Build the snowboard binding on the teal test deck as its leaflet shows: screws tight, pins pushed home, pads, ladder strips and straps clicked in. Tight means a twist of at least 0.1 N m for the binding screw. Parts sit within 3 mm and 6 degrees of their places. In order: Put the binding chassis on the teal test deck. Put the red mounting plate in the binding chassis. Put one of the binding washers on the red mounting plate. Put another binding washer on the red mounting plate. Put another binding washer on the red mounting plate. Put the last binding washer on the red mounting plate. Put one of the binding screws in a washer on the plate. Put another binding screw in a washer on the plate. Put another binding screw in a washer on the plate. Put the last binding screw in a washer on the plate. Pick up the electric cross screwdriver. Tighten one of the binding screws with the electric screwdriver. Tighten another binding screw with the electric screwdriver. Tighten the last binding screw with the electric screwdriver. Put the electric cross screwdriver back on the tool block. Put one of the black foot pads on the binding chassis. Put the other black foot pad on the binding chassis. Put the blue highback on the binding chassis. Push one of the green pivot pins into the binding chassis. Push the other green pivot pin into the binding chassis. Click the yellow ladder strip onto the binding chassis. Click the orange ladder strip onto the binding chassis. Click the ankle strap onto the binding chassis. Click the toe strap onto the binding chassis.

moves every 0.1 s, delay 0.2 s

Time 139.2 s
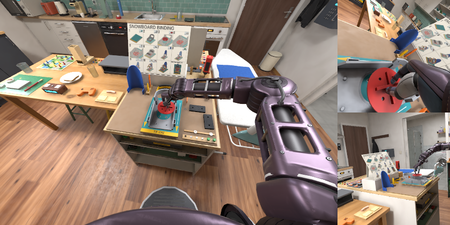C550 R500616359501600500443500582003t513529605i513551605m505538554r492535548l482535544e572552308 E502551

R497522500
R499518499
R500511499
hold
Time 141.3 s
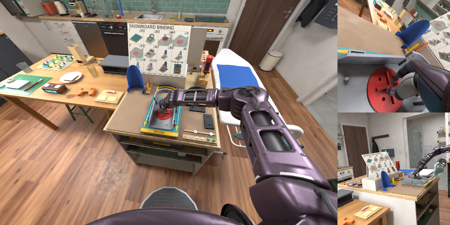C550 R497631360501600499444502583003t513529604i513551605m505538554r492535548l482535544e564562310 E502551

Rt500497500i500503500
Rt500495500i500505500
Rt500494500i499506500m500500502r500499503l500500502
Ri499503500m500498504l500500503
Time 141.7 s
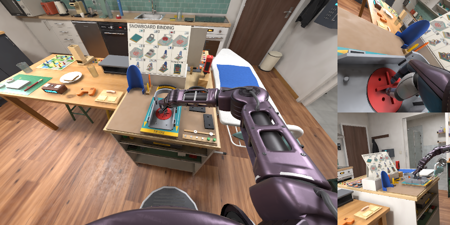C550 R497631360502600499444502583006t513527605i513553605m505538554r492535548l482535544e564562310 E502551

Rt500498500m500499504l500499502
R499498499r500500502l501498503
R499491498m500500502l501498503
R499482498m500500502r500500502
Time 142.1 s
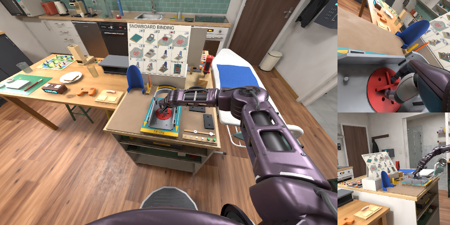C550 R497631360502600499444502583012t512522605i513557605m505536558r492534551l482534546e564562310 E502551

R499472499
R499465499m500500502r500500502l500500501e503476501
R499468499
R499476499m500500502r500500502l500500501
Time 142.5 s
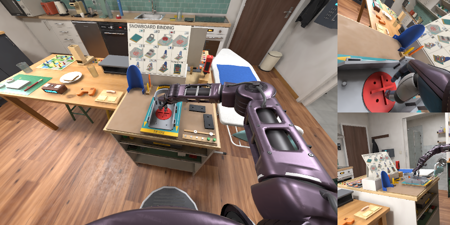C550 R497622360501600499444502583012t512522605i513557605m506536559r492534553l482532549e565558310 E502551

R499487499m500500502
R499495499
hold
hold
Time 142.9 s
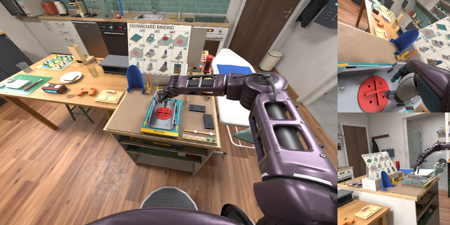C550 R497614360502600499444502583012t512522605i513557605m506536562r492534555l482532550e566551309 E502551

hold
Rt500497501i500504501
Rt500487502i500515502
Rt500476501i500525500
Rt500472498i500526497
Rt500479497i500518497
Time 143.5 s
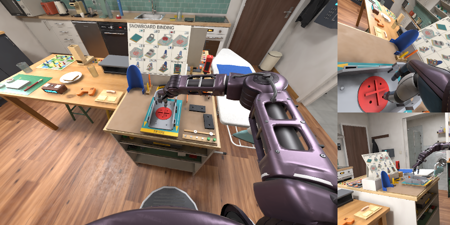C550 R497613360502600499444502583024t512515606i512566607m506536562r492534555l482532550e566550309 E502551

hold
hold
hold
hold
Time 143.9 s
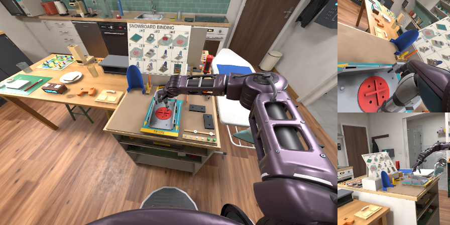C550 R497613360502600499444502583059t512490603i512588604m506536562r492534555l482532550e566550309 E502551

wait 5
R508499496498499501500t500505501i500496501
R519499492495496503500t500510499i500489496
R532500487492493505500t500514493i500488491
R542501483490491507500t500513488i500491489
R547503481491490507500t500510488i500492489e543508478
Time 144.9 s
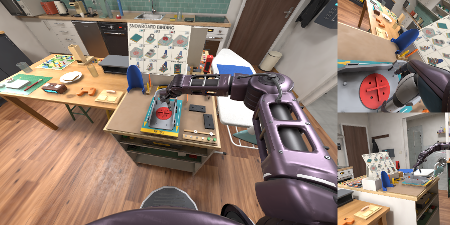C550 R501613358500600495442504582052t513495604i512582606m506536562r492534555l482532550e571551308 E502551

R550505479492490507500t501511492i501490494e544510473
R548507478494490506500t501511497i501489497e539513472
R548509477496490505500t501510499i501491499e537513469
R547511475499490503500t501504500
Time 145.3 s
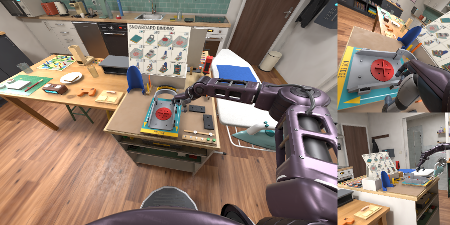C550 R520616351491598483431507572029t513510592i513568593m506536562r492534555l482532550e588555299 E502551

R545514474502491501500
R545517474505492499500t500499500
R543519474507492497500t500501499
R540520474509493496500t499500499i500498499
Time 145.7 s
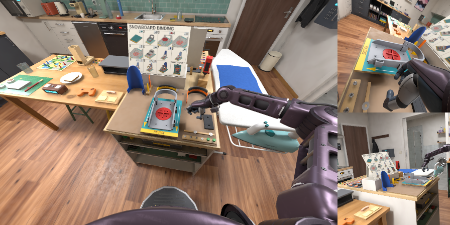C550 R540620340489597480422504562017t514518591i514559592m506536562r492534555l482532550e603560285 E502551

R535520475511494495500t500503499i501495499m500500498r500500498l500501499
R527517479510495495500t500501500i500499500m499500500r499500500l500501500
R517512486507497496500t500502500i500501500r500500501
R508507493504499497500m500500501l500500501
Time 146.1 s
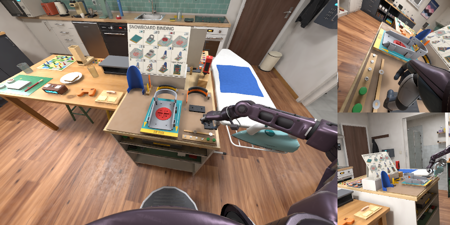C550 R558629330496600493416500554015t514519590i514557591m506536562r492534555l482533550e612563269 E502551

hold
hold
hold
hold
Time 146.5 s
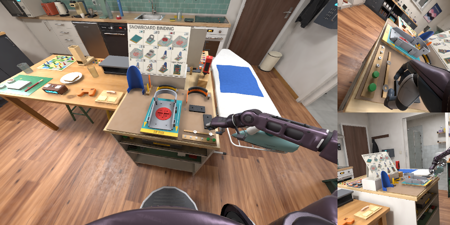C550 R563633326500600500414500552013t514521590i514558591m505536562r492534556l482533550e615563264 E502551

R498506500
R498513500
R498516500
R498516500e497504506
R498513500
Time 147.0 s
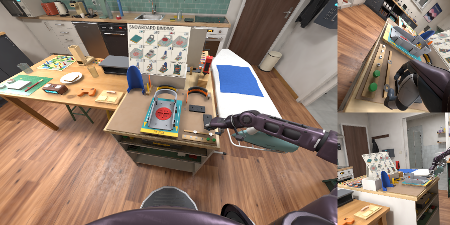C550 R563635327500600500414500551013t514521590i514558591m505536562r492534556l482533550e614564265 E502551

R498508500500500500500
R499504499
hold
hold
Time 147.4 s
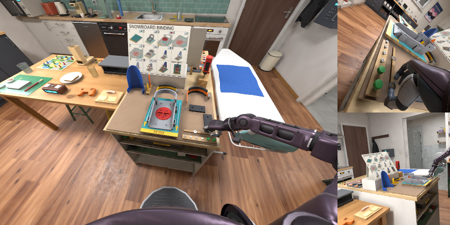C550 R562641327500600500414500551013t514521590i514558591m505536562r492534556l482533550e613565267 E502551

Rt500505500i500496501
hold
Rt501504500i501496500
Rt501502500i501496500
hold
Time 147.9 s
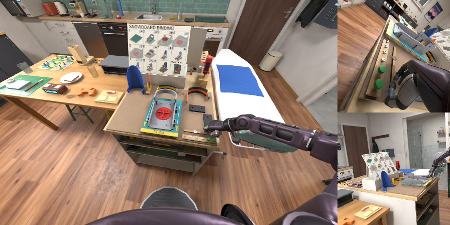C550 R562641327500600500414500551009t514524590i514555592m505536562r492534556l482533550e613565267 E502551

Rt500501500
Rt500499500
Rt500501499i500497499r500500499l500500499
Rt501505497i501494497m500500498r500500497l500500498
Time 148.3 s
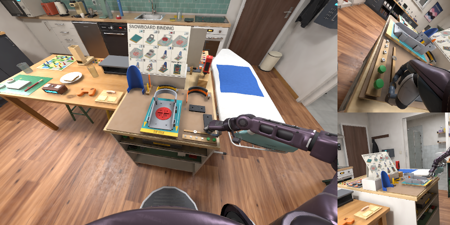C550 R562641327500600500414500552005t515526590i515552591m505536562r492534556l482533550e613565267 E502551

Rt501508496i501492496m500500497l501500498
Rl501500498
Rt500508497m500500497r500500498l501500498
Rm500500497r500500498
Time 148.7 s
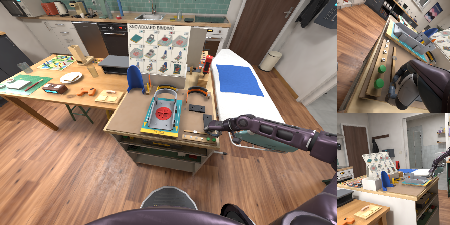C550 R562641327500600500414500551005t515526590i515551591m505536560r492534553l482533549e613565267 E502551

R499500500r500500498l500500498
Rm500500497r500500498l500500498
hold
R499496500m500500497r499500498l500500498
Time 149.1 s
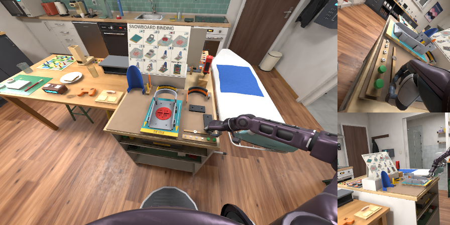C550 R562641327500600500414500551005t515526590i515551591m505536557r492534551l483533547e613565267 E502551

R499492499
R499488499
R498486499i501493497m500501499r500501498l500501499
R496483501t500507497
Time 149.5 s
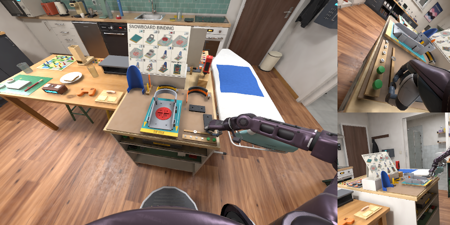C550 R562639327500600500414500551005t515526590i515551591m505536554r492534549l482533544e613565266 E502551

R493481503
R486482508499501500500r500501499l500501499
R478483513498503500500t501506497i501494497
R470483517498504500500r500501500
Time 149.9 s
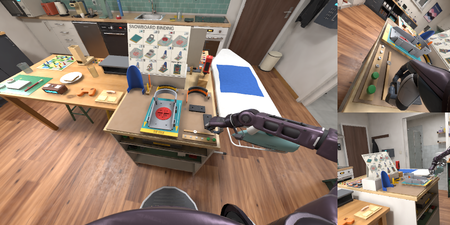C550 R561633327500600500414500552006t514526591i515551591m505537553r492535547l482534543e614562266 E502551

R465481519498504500500r500501500e485493528
R463481520499505500500i501495498
R462482520499505500500
R461484521499505500500
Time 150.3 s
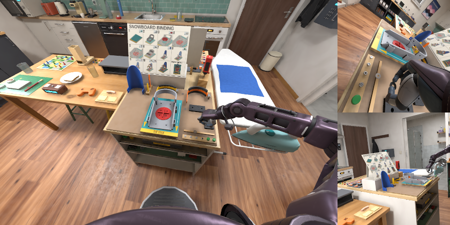C550 R550625334500600497417501556006t515526590i515551591m505537553r492536547l482535543e610560275 E502551

R462486521499505500500
R461488521500506500500t500505498
R460490520500506500500e470495528
R460493520500507499500e469494526
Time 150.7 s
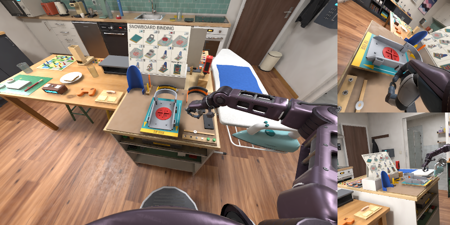C550 R534618343499600495421503562006t515526590i515551592m505537553r492536547l482535543e600558288 E502551

R460496521501507499500e466497525
R460499520502507500500e464501523
R459502520502508500500
R459507519503509499500t500504498
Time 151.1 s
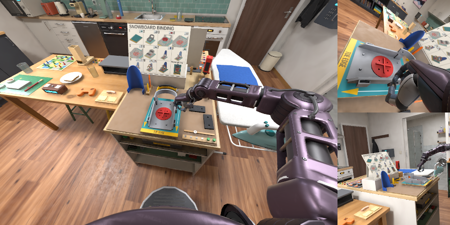C550 R517616353500600494428504569006t514526590i515551592m505537553r492536547l482535543e586557300 E502551

R461511518503508499500
R466514516503508500500
R472516513503507500500
R482519508503504500500
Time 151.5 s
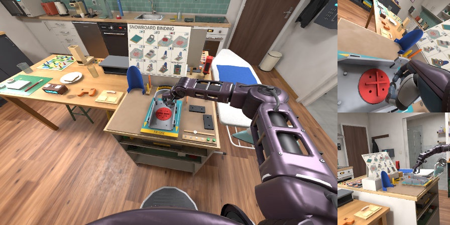C550 R501619361500600497437503577006t514526590i515551592m505537553r492536547l482535543e570560308 E502551

R490522503502502500500
R496521501
R499516500i500496498m500500501r500500501l500500501e496506500
R500509499e499503500
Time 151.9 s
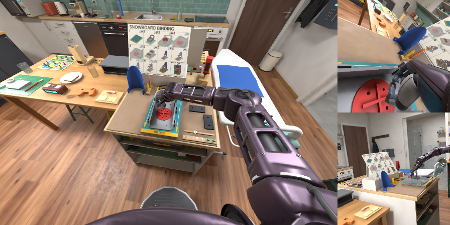C550 R492627366500600499442501582006t514526590i515550592m505537553r492536547l482535543e560566310 E502551

Ri501496498e500501500
hold
hold
R499502499
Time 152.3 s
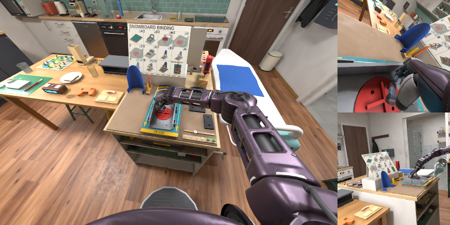C550 R492631366500600500442500582006t514526590i515550592m505537554r492536548l481535543e559567310 E502551

R499504499
R499504499
R499504499t500503499i500497498
Rt500501500i500499500
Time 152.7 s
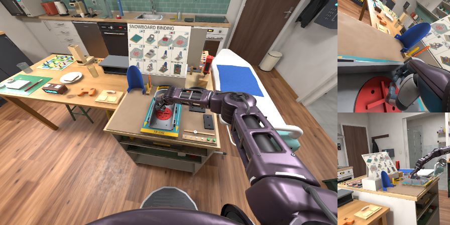C550 R492632366500600500442500582006t514526590i515550592m505537554r492536548l481535544e558568310 E502551

Rt500499500i500501500
Rt500496500i500504500
hold
R499500499t500499500i499504500m500499503r500500501l500500501
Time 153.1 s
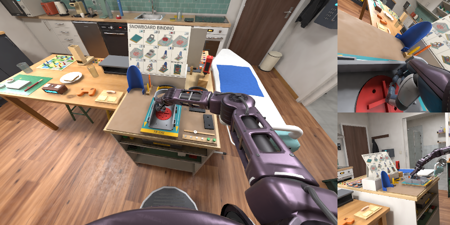C550 R492633366500600500442500582006t514525590i515551592m505537554r492536548l481535544e558568310 E502551

Rm500500505r500497503l501498503
Rm500500505r500498504l500499503
Rm500500505r500499502l501498503
Rm500500504r500500502l501499503
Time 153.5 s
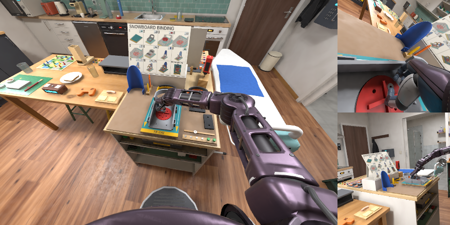C550 R492634366500600500442500582010t514523590i515555592m505537556r492535549l481535545e558568310 E502551

R499499499r500500502
R499498499
R499491499r500500502l500500501
R500483499t500497500i500503500r500500502l500500501
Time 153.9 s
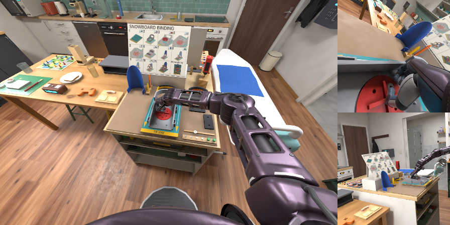C550 R492633366500600500442500582010t514523590i514556592m505537562r492534553l482533549e558568310 E502551

R502475497
R505471494501499501500
R515473486502496501500
R525477478503494502500
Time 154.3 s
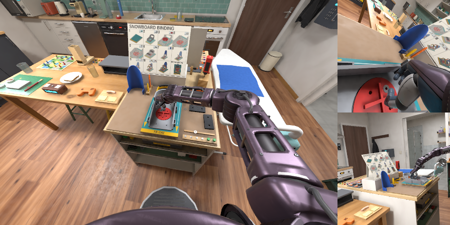C550 R493627366500600500442500582013t514521590i514558592m505537562r492534555l482532550e560565310 E502551

R533482472503492502500e547487484
R537487470502491502500e547488480
R538494469501491501500
R539500470501491500500
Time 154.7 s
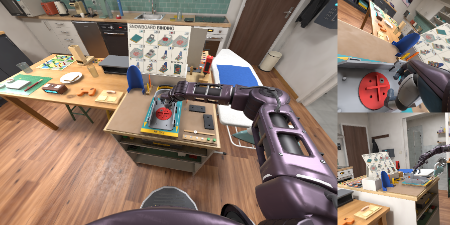C550 R502617358497600504436495577015t514521590i514558592m505537562r492534555l482532550e576559305 E502551

R539507470500490499500
R538513471499490499500
R537519473498490498500
R536523475497491498500
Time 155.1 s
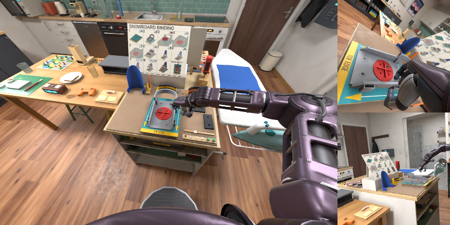C550 R519616345496600506426493567015t514521590i514558592m505537562r492534555l482532550e594557294 E502551

R532525478497492498500e517501480
R528526481497492497500
R521521486497494498500
R515514490498496498500
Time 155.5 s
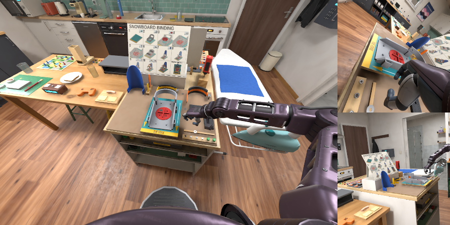C550 R534626335498600503418496557015t514521590i514558592m505537562r492534555l482532550e604558284 E502551

R507507495499498499500
R501502498
hold
hold
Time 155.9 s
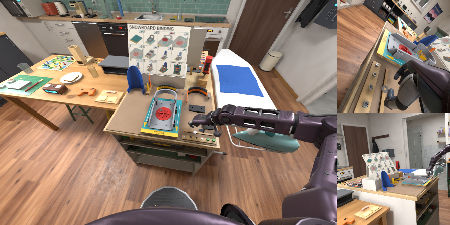C550 R541633330500600500414500551015t514521590i514558592m505537562r492534555l482532550e606560280 E502551

hold
hold
R499506500
R499513500
R498517499
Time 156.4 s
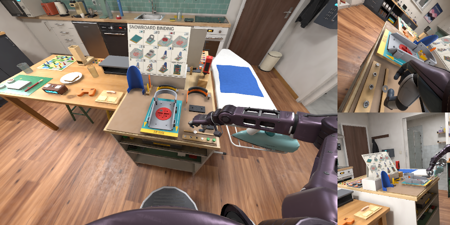C550 R541633330500600500414500552015t514521590i514558592m505537562r492534555l482532550e607560280 E502551

R498517499
R499513500
R499508499
R499504499
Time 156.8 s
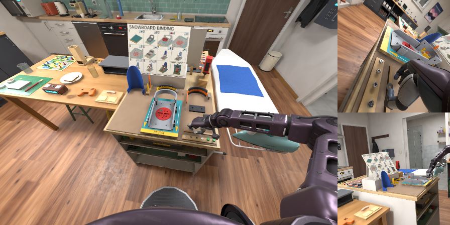C550 R541639330500600500414500552015t514521590i514558592m505537562r492534555l482532550e605563281 E502551

hold
hold
Rt500505500i500495500
hold
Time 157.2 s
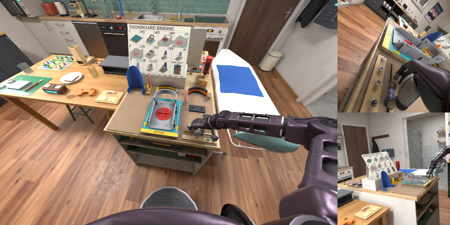C550 R541641330500600500414500552015t514521590i514558591m505537562r492534555l482532550e605564282 E502551

hold
Ri500496501
hold
Rt500501500
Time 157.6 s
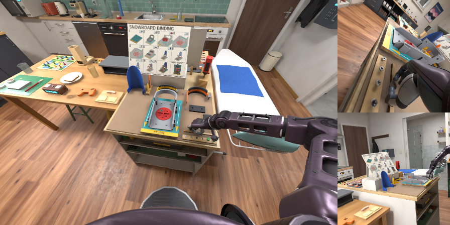C550 R541641330500600500414500552007t514525590i515553591m505537562r492534555l482532550e605564282 E502551

Rt500502500i500499500
Rt500500499i500498499
Rt501503498i501494498m500500498r500500498l500501499
Rt501507496i501492496m500500497l500500498
Rr500500497l501500498
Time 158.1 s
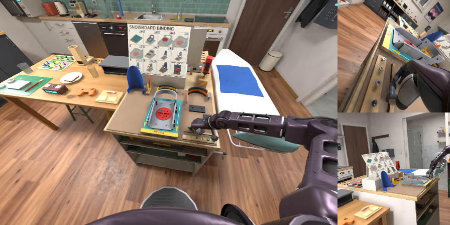C550 R541641330500600500414500552006t514526590i515551591m505537562r492534555l482533550e605564282 E502551

Rt501509497i501492497m500500497l501500498
Rr500500498l501500498
Rm500500497r500500498l500500498
Rt501508496r500500498l500500498
R499500500t501506497i501494497m500500497r500500498l500500498
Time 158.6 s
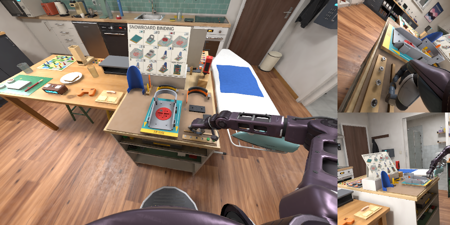C550 R541641330500600500414500552006t514526590i515551591m506537558r492534552l483533547e605564282 E502551

R499496500r500500498
R499492499t500505498i501495498m500500498r500501498l500501498
R499488499m500501498
R498485500t500504498i501496498
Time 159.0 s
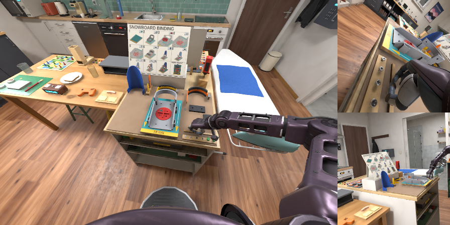C550 R541641330500600500414500552006t515526591i515550592m506537555r492534549l482533545e605564281 E502551

R496482502499500499500r499501499l500501500
R493479505499501499500
R486476511499502498500m500500501e492487512
R479475517498504497500r500501501e484485521
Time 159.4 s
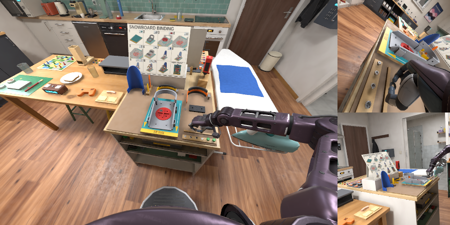C550 R541635331500600500414500552006t514526591i515550592m506538553r492535548l482534543e606561281 E502551

R473474522497505496500
R470474525497506496500
R469475526498507496500
R468479527499508497500
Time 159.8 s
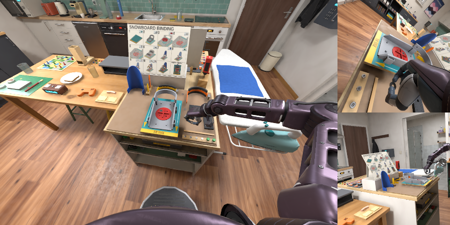C550 R533625338504600496417505556006t514525590i515550592m506538554r492536548l482535544e600556289 E502551

R466483528500509498500
R465489528501510499500e463492523
R465498528503511500500
R466507526504512502500
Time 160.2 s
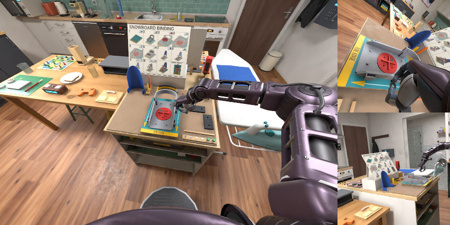C550 R520616349508599493425511565006t514525590i515550592m506538554r492536549l482535544e586551300 E502551

R470517521505512504500
R476524516506511505500
R485527510505508504500
R493526504503504502500
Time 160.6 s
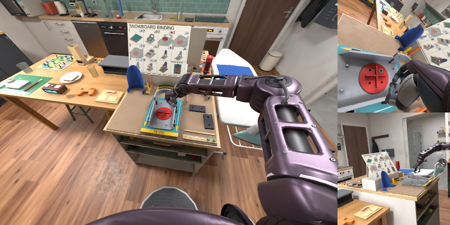C550 R506617361504600496437506577006t514525590i515550592m506538554r492536549l482535544e572552308 E502551

R497522501
R499518499
R499510499
hold
